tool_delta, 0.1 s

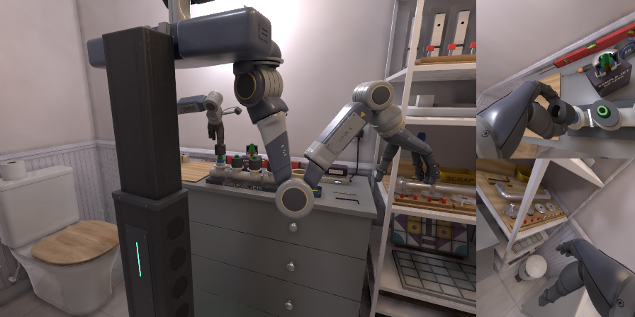R 425 200 603, -1 100 0, 100 1 2, 96, tips 15 -12 123, 21 106 124, 4 106 125, -13 107 122, -28 104 102. L -87 214 1123, 0 100 0, 1 0 -100, 45, tips 15 -12 125, 24 -73 126, 6 -73 125, -10 -42 56, -22 -42 51. Base. Camera 388, 0 24 97, 100 1 0

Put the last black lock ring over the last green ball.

R500500500500500500500 L499499520499501500485t501484498i499508499m500507499r500501501l500500500 B500500500
